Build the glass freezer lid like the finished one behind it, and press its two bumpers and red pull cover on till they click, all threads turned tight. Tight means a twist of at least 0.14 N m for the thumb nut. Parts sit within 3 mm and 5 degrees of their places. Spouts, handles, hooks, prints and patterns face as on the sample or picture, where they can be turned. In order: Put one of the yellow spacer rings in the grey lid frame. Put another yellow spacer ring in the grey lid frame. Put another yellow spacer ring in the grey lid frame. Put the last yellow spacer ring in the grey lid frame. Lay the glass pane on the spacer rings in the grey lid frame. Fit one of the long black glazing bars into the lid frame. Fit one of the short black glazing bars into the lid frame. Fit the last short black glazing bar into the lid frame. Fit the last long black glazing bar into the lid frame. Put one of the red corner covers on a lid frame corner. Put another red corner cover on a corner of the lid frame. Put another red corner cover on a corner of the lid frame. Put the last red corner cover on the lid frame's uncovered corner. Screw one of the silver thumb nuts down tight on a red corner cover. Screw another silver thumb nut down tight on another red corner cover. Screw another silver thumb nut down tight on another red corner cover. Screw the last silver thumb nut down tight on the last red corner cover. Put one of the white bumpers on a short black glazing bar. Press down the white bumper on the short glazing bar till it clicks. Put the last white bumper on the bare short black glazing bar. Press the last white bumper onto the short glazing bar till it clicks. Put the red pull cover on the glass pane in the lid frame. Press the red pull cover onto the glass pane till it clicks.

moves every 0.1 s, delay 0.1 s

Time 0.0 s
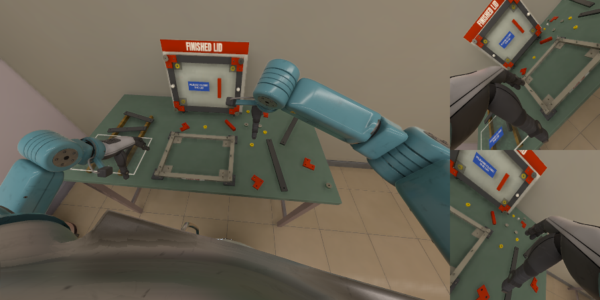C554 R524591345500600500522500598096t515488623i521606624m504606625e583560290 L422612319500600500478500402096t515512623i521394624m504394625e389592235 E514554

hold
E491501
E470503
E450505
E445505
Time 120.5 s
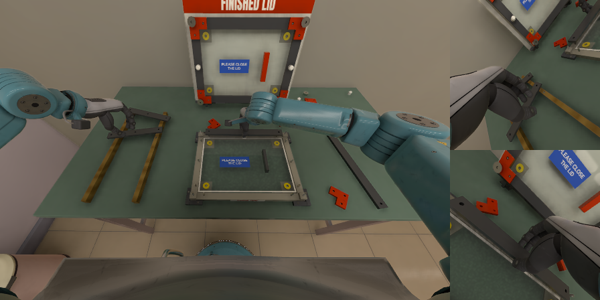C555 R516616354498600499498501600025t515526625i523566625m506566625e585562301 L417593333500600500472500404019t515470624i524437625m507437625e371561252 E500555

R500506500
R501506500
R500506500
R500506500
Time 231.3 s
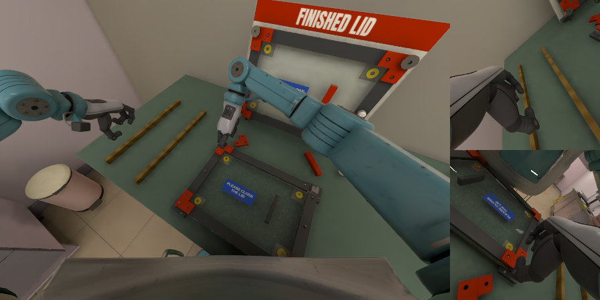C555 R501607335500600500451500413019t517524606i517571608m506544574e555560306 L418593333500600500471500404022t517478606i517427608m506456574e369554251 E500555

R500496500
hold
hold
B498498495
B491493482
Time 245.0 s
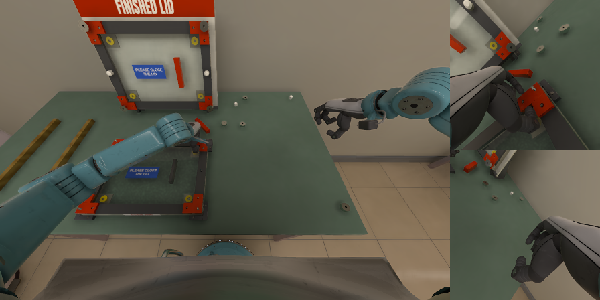C555 R577593336500600500467500594018t517524606i517571608m506544574e631551258 L470620342502600501501501400020t517478607i517429608m506456568e407585281 E500555

L500464500m500500506e499484512
L500465500
L500470500
L500480500
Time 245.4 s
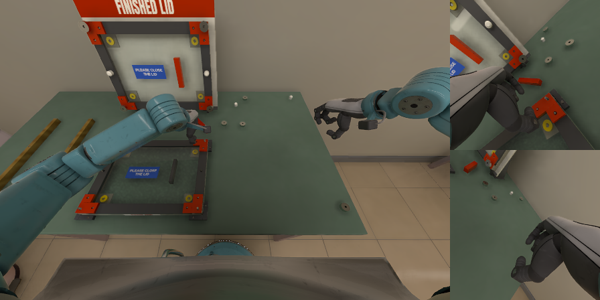C555 R577593337500600500467500594018t517524606i517571608m506544574e631551258 L470606342502600501501501400020t517477607i517429608m506456574e407579285 E500555

L500490500m500500501
hold
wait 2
Lt501502502i500498504m500500502
Lt501509511i500489513m499497517
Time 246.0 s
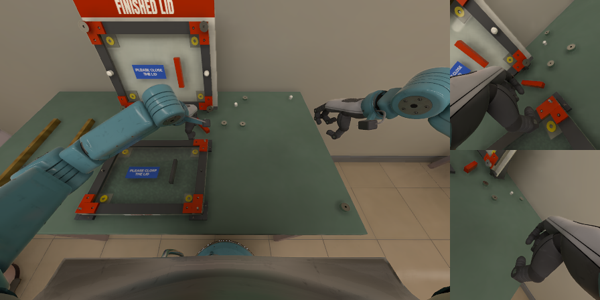C555 R577593337500600500467500594018t517524606i517571608m506544574e631551258 L470603342502600501501500400020t517477607i517428609m506456575e407578286 E500555

Lt501521517i501476516m498481539
Lt501529513i506474511m499449545
Lt501525505i507482503m501446531
Lt498514500i505493500m502458510
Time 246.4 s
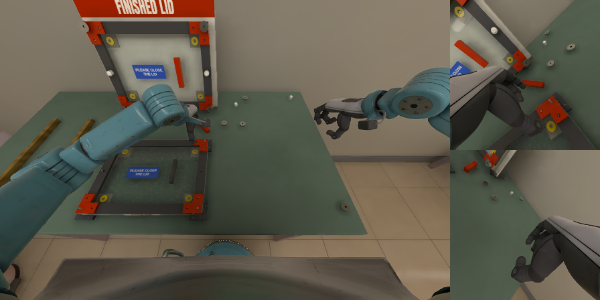C555 R577593337500600500467500594018t517524606i517571608m506544574e631551258 L470603342502600500501500400085t518506624i521399625m505413625e407578286 E500555

Lt497506499i503495499m501480500
hold
hold
hold
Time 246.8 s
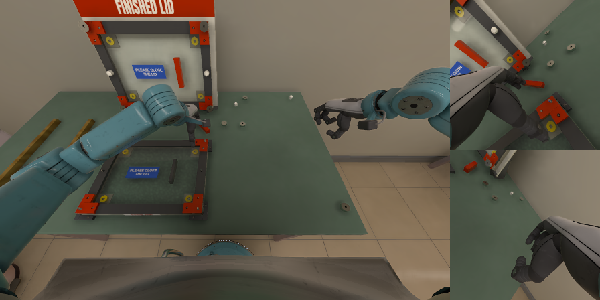C555 R577593337500600500467500594018t517524606i517571608m506544574e631551258 L470603342502600500501500400096t515512623i524394624m506394625e407578286 E500555

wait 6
L511500507500501500500t500490501i500509501m500506500
L524501515500502500500t500485501i500515501m500512500
L535502523500504501500t500485501i500514501m500513501
L541502527500506501500t499487500i500512500m500513500
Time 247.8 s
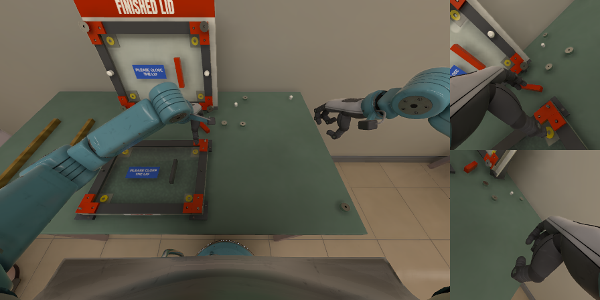C555 R577593337500600500467500594018t517524606i517571608m506544574e631551258 L477604346502600500499500400081t516500624i524406625m506402625e415578291 E500555

L545502529500507500500t499487500i500512500m500512500
L546502529501507500500t500487500i500512500m500512500
L546502529501507500500t500488500i500512500m501512500
L546502529501507500500t500491500i500507500m501512500e546482512
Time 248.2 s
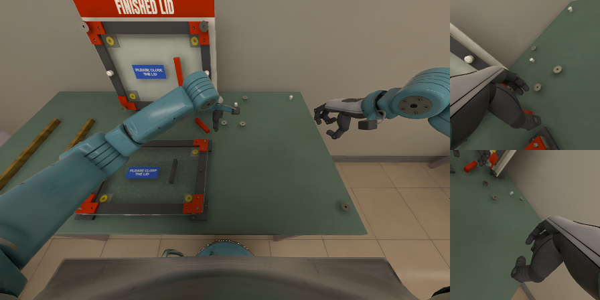C555 R577593337500600500467500594018t517524606i517571608m506544574e631551258 L495605359501600500489500401050t515485624i524421625m506418625e434573298 E500555

L546505529501507500500t500498500i500505500m500505500e548479509
L543510527501507500500t500498500i500504500m500505500e547475507
L533519520501506500500t501500500i500502500m500501500e538479503
L521526514501505500500t501493499i499504499m500504499e528487499
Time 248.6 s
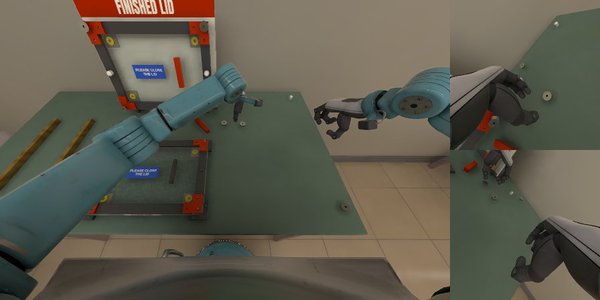C555 R577593336500600500467500594018t517524606i517571608m506544574e631551258 L511607369500600499481499402038t515480624i524428625m506426625e449566301 E500555

L510526508t500499500i500501500m500501500e517495498
L504521504t500495499i500503499m500503499e507498498
L501513501t499501500i500499500m500500501
hold
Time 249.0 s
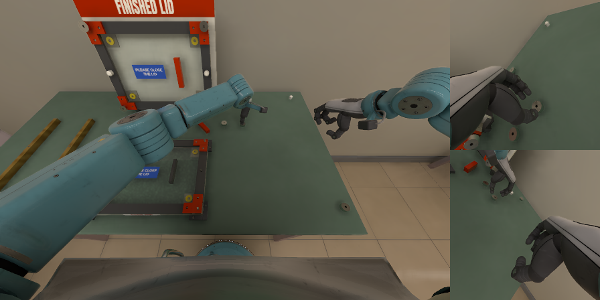C555 R577593336500600500467500594018t517524606i517571608m506544574e631551257 L517618373500600500476500403030t515475624i524431625m507429625e458562300 E500555

hold
hold
hold
L500503500
L500506500
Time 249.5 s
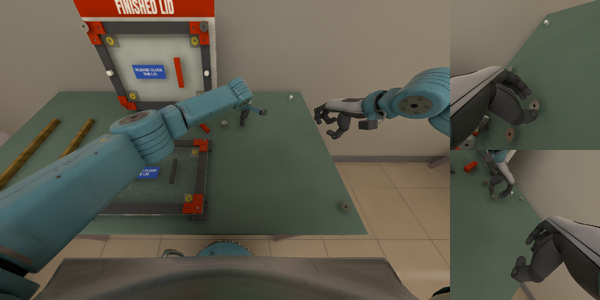C555 R577593336500600500467500594018t517524606i517571608m506544574e631551258 L517618373500600500476500403032t515477624i524430625m507429626e458562300 E500555

L500509499e500500500
L499510499e501499500
L499508500e501500499
L500505500t500498500i500501500m500504499
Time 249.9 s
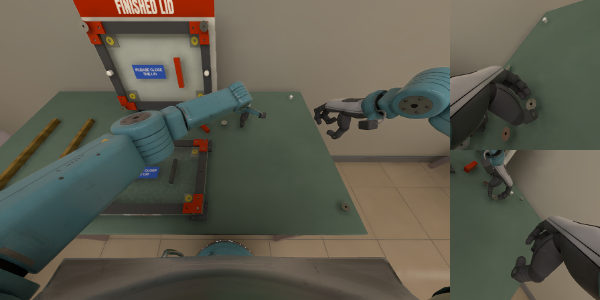C555 R577593337500600500467500594018t517524606i517571608m506544574e631551257 L517622373500600500477500403032t515477624i524430625m507429626e458563300 E500555

L500504500t500496500i500503500m500506499
hold
L500501500t500497500i500504500m500505500
Lt500497500i500503500m500504500
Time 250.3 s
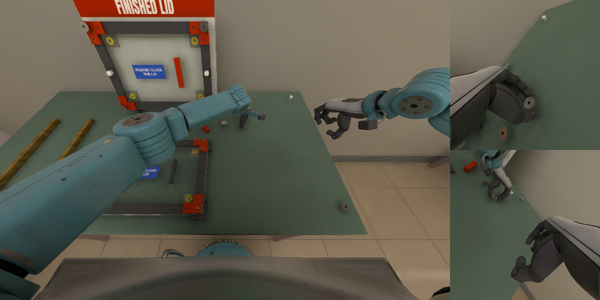C555 R577593336500600500467500594018t517524606i517571608m506544574e631551258 L517623373500600500477500403025t515473624i524432625m507434625e459563300 E500555

Lt500497500i500504500m500504500
Lt500501500i500504500m500499500
Li500504500m500499500
Lt500499500i500499500m500501500
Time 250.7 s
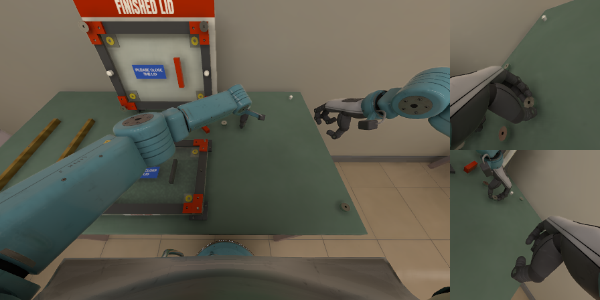C555 R577593336500600500467500594018t517524606i517571608m506544574e631551258 L517623373500600500477500403022t515473624i524436625m507436625e459563300 E500555

Lt501493499i500500499m500504499
Lt501492499
Lt500494499i500502500
Lt500494499i499503500m499504499
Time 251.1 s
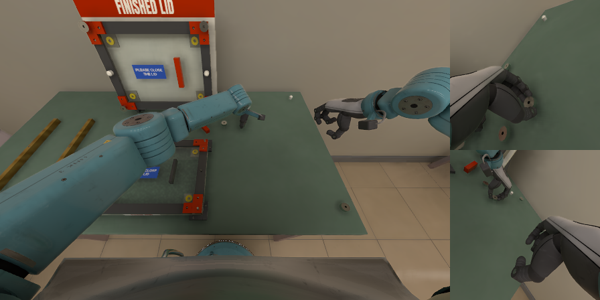C555 R577593336500600500467500594018t517524606i517571608m506544574e631551258 L517623373500600500477500403020t516471624i524436625m507437625e459563300 E500555

Lt500493498i499504499
Lt500492498m500505498
Lt500490498i500504499m500506498
hold
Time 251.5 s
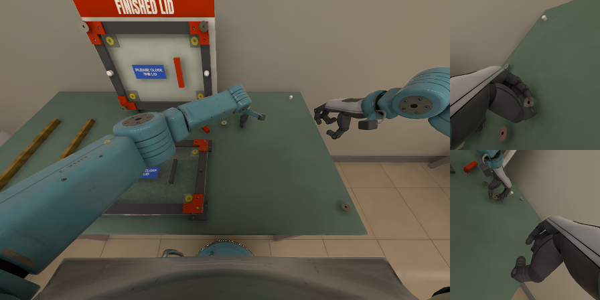C555 R577593336500600500467500594018t517524606i517571608m506544574e631551258 L517623373500600500477500403019t515471624i523437625m506437625e459563300 E500555

L500498500
L500487500t500490497i499504499
L499473499500499500500e488486507
L491462494500498500500e474479512
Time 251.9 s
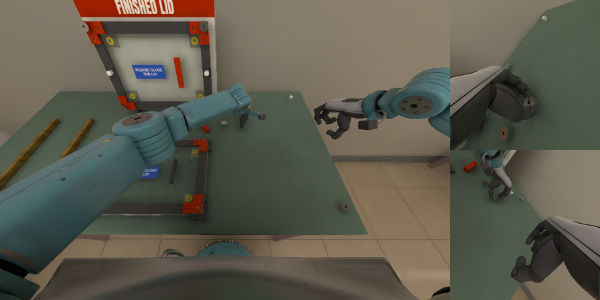C555 R577593336500600500467500594018t517524606i517571608m506544574e631551257 L517622373500600500477500403019t515471624i524437625m506437625e458562300 E500555

L482461487500497500500t501489497i499505499m500507497e462483511
L470472478500496500500
L461485471499496500500t501488496
L456495468499496500500
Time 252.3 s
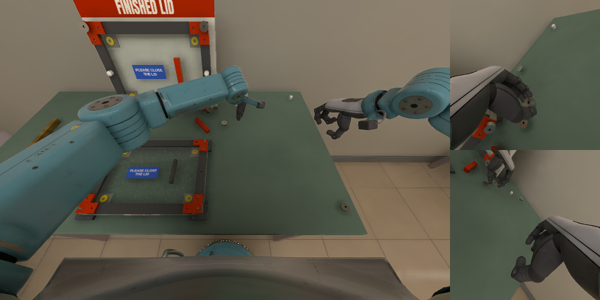C555 R577593337500600500467500594018t517524606i517571608m506544574e631551258 L508607366500600501481501402018t515471624i523437625m507437625e437557304 E500555

L456499468499496500500
L456500467499497500500t500488497i499506498
L457501468499497500500e452502487
L461504471499497500500e459501486
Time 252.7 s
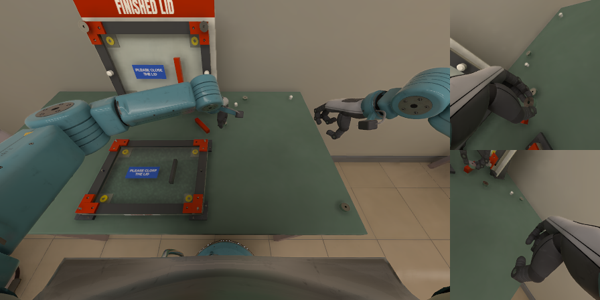C555 R577593337500600500467500594018t517524606i517571608m506544574e631551257 L490606352500600501486501401018t515471624i523437625m507437625e415559299 E500555

L468508476499497500500e467503486
L479512484
L489515492
L496511497
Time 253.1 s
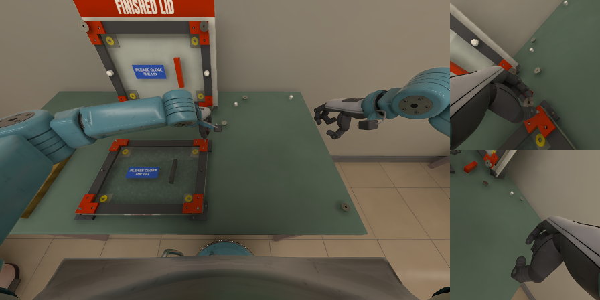C555 R577593336500600500467500594018t517524606i517571608m506544574e631551258 L479609344500600500489501401018t515471624i523438625m507437625e406561294 E500555

hold
L499500500
hold
hold
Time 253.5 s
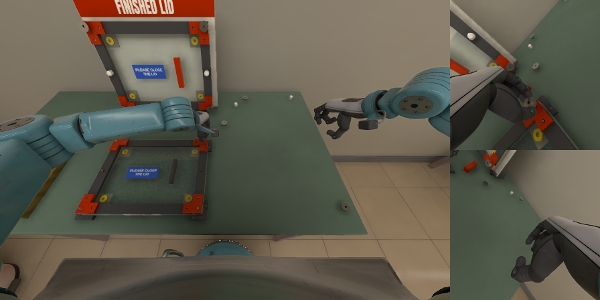C555 R577593336500600500467500594018t517524606i517571608m506544574e631551258 L478611343500600500489500401018t515471624i523438625m507437625e405561294 E500555

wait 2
L500501500
L499502501
L499504501
L500505500
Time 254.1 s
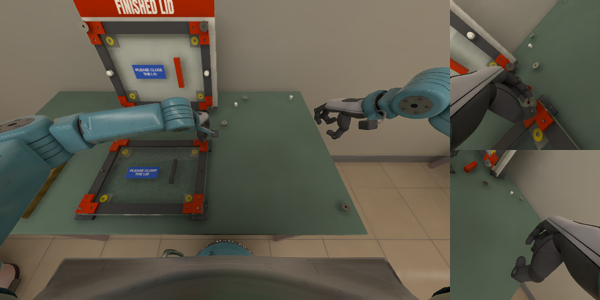C555 R577593336500600500467500594018t517524606i517571608m506544574e631551258 L477612343500600500489500401018t515471624i523438625m507437625e405562294 E500555

L500506500
L500506500
L500506500
L500506500
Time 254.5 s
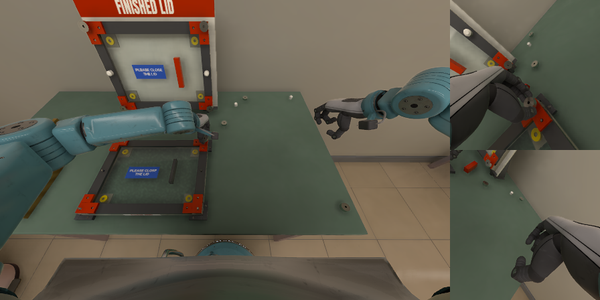C555 R577593336500600500467500594018t517524606i517571608m506544574e631551258 L478614343500600500489500401018t515471624i523438625m507438625e405563293 E500555

L500507499
L500500500
Lt501487497i500504499
hold
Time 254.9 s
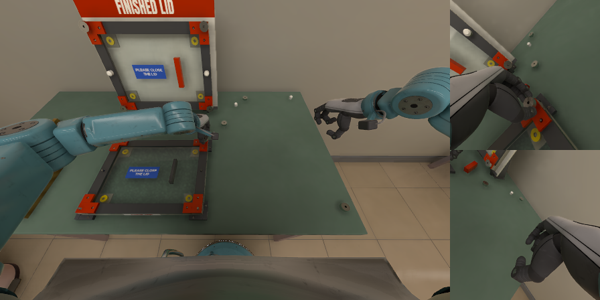C555 R577593336500600500467500594018t517524606i517571608m506544574e631551257 L478614343500600500489500401018t515471624i523438625m507438625e405563293 E500555

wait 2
L500500500
L499500500500505500500
L499501500500515500500
L500501500500526500500
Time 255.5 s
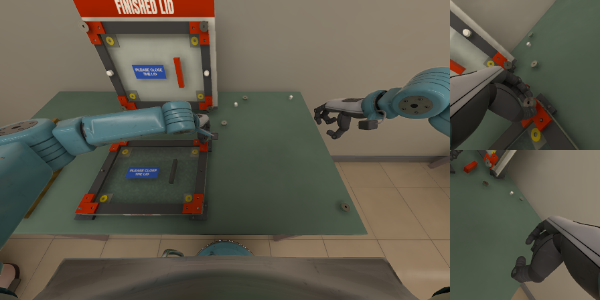C555 R577593336500600500467500594018t517524606i517571608m506544574e631551258 L477614343500600500487500401018t515471624i524438625m507438625e405563293 E500555

L500501500500534501500
L499501500500531500500t500493498i499502499m500504499
L499501500500517500500t500499500i500501500m500501500
Lt500501500i500499500m500499500
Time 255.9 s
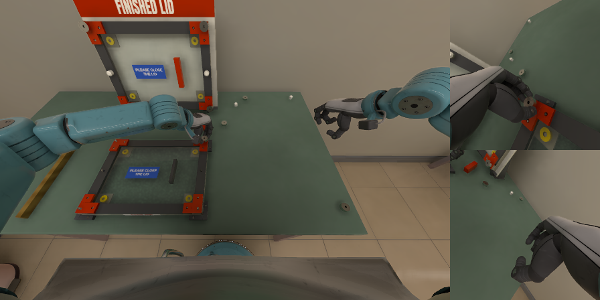C555 R577593336500600500467500594018t517524606i517571608m506544574e631551258 L477614343500600500445500416019t515471624i524437625m507437625e399559290 E500555

Lt500502500i500499500m500499500
Li500498500m500498500
Li500499500
L499500506t500504500i500496500m500495500
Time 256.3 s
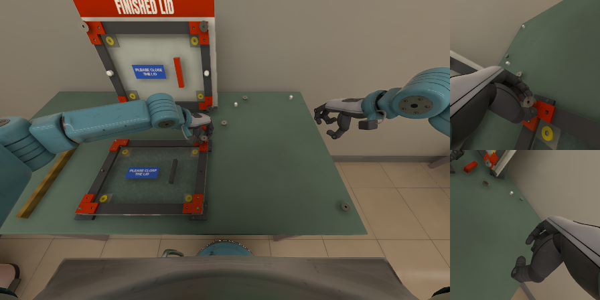C555 R577593336500600500467500594018t517524606i517571608m506544574e631551257 L477614343500600500444500417023t515473624i524435625m507435625e399559290 E500555

L498500517i500495500e505495505
L502499524m500496500
L510499522
L518499513
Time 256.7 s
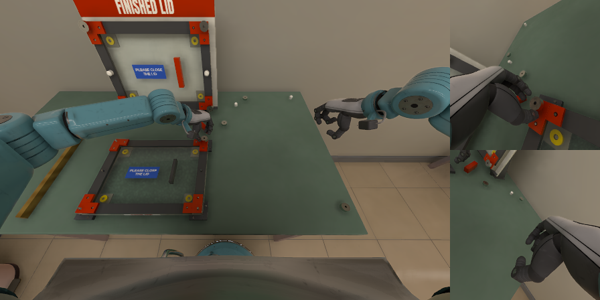C555 R577593336500600500467500594018t517524606i517571608m506544574e631551258 L477615350499600500444499417034t514479625i524430625m507430625e403558293 E500555

L522500499
L518500487t503498500
L508501478500499500500t505501500
L495502478500497500500
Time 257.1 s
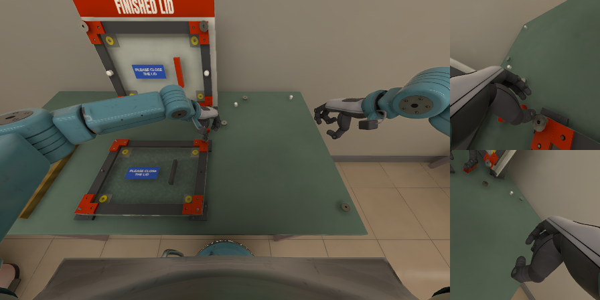C555 R577593336500600500467500594018t517524606i517571608m506544574e631551257 L484614350500600500444500417026t513471623i524430625m507430626e406559295 E500555

L482503486500496500500t503509502
L475503498500494500500t498512502
L477502512500494500500t494510502e490496495
L488501521500494501500t492505500
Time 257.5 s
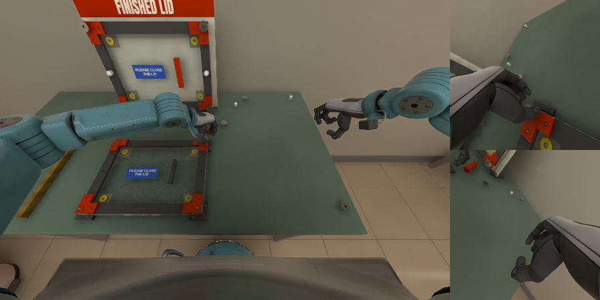C555 R577593337500600500467500594018t517524606i517571608m506544574e631551258 L479615346500600500449500414035t521480625i524430625m507430626e401559292 E500555

L503500522500494500500t493499500
L515500514500494500500t496496499
L520500502500495500500t500494499
L518500490500495500500t503494500
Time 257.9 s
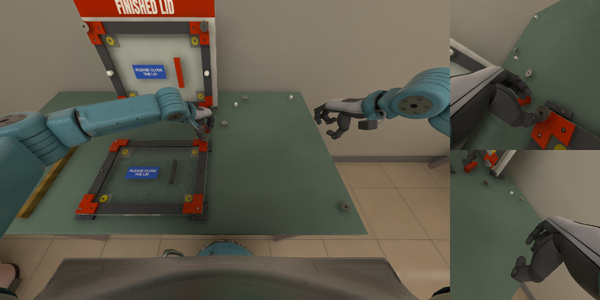C555 R577593336500600500467501594018t517524606i517571608m506544574e631551257 L480615353500600500457500410036t509481624i524430625m507430626e407560295 E500555

L509500480501494500500t506497500
L497502477500494500500t507502501
L484503482500494500500t505508502
L476503494499494501500t500513503
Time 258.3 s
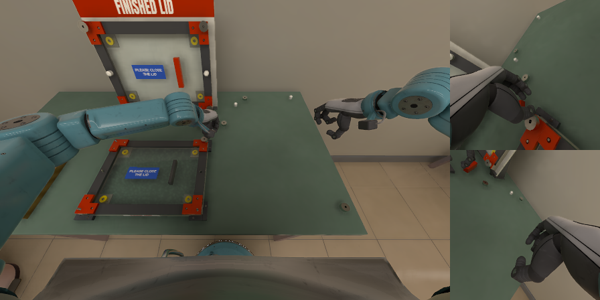C555 R577593337500600500467500594018t517524606i517571608m506544574e631551258 L483614347500600500463501407022t520467622i524430625m507430626e405561294 E500555

L476503509500494501500t495513502e488496495
L483503519500494501500t491508501
L498501522500494500500t491500500
L512500516500494500500t495495500
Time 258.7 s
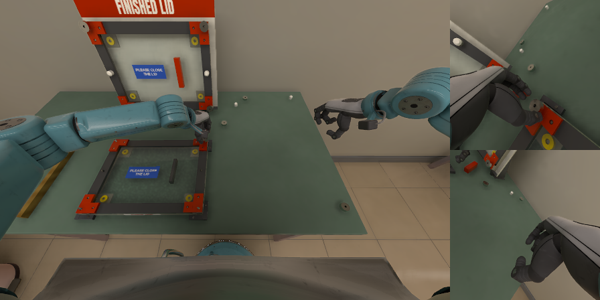C555 R577593336500600500467500594018t517524606i517571608m506544574e631551258 L476615350500600500472500404041t515485625i524430625m507430626e405560294 E500555

L520500505501494500500t499493499
L519500492501494499500t504492500
L512500481500494499500t507495500
L501501477499495500500t509502501
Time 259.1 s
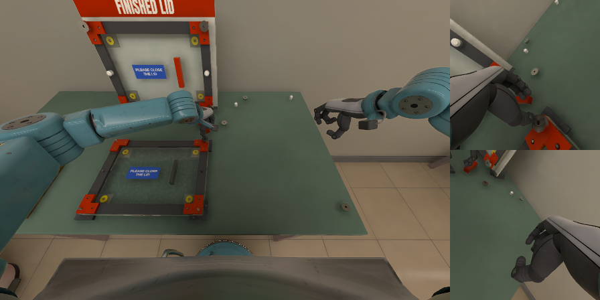C555 R577593336500600500467501594018t517524606i517571608m506544574e631551257 L481615352500600501480501402026t508470623i524430625m507430626e410562296 E500555

L487503480499495500500t508510502
L478503490500494501500t502516503e483499492
L475503504500495501500t495517503e486496495
L481503516500496501500t492513502
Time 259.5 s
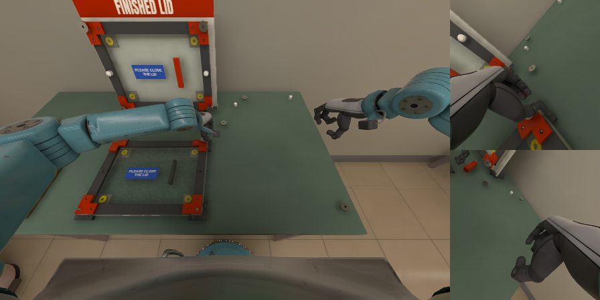C555 R577593337500600500467500594018t517524606i517571608m506544574e631551258 L478615346500600500487500401032t527476624i524430625m507430625e405562294 E500555

L494503523t491502500
L509501519t492494499
L520499508t497489499
L523499495t503488500
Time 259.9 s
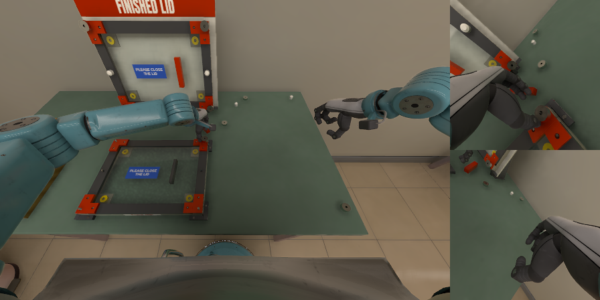C555 R577593336500600500467500594018t517524606i517571608m506544574e631551257 L477615353500600500489500401042t509486624i524430625m507430626e410562296 E500555

L516500483t507491500
L507500477t513496501
L494500478t513505502
L483503485t509514504e482498492
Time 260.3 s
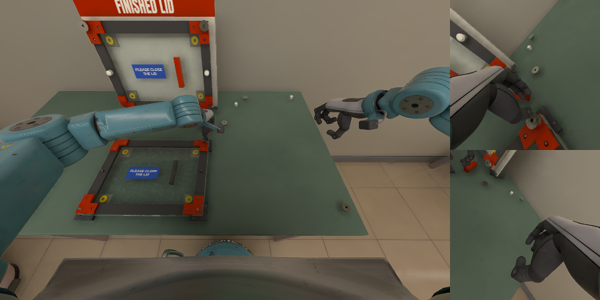C555 R577593336500600500467500594018t517524606i517571608m506544574e631551257 L481615348500600501489501401015t514460620i524430625m507430626e409563295 E500555

L477502496t502522505
L477503497t494526506
L480504487t489526505
L491504479t484527505
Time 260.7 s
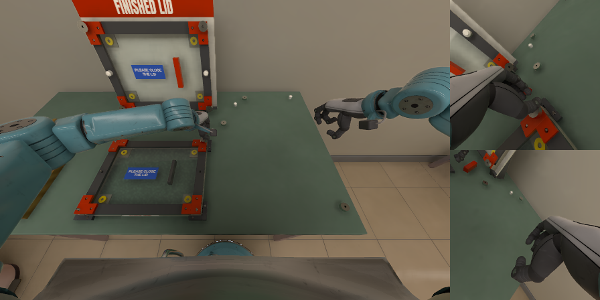C555 R577593336500600500467500594018t517524606i517571608m506544574e630551257 L476614346502600501489501401021t536466621i524430625m507430626e403562292 E500555

L513507482t482522502
L530502497t489499499
L522500512t495489499
L499499519t498488499e505494504
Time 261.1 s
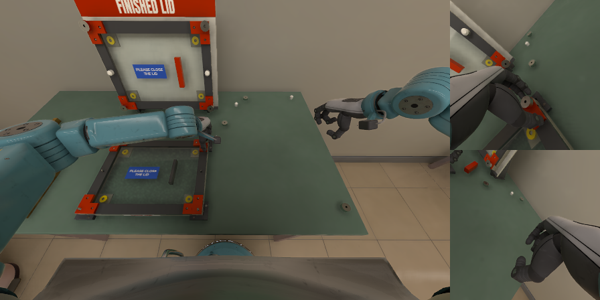C555 R577593336500600500467500594018t517524606i517571608m506544574e631551257 L481616342500600500489500401043t515487625i524430625m507429626e409564295 E500555

L476500515t500492499
L470500503t500496500
L477500489t496493499
L498500482t497493499
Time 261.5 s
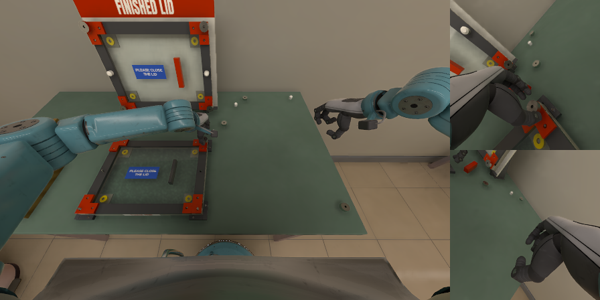C555 R577593337500600500467500594018t517524606i517571608m506544574e631551258 L474616346500600500489500401035t516479625i524430625m507429626e402563292 E500555

L522500485t500498500
L531500497
L521501512t500501500e521498511
L500500519t500501500
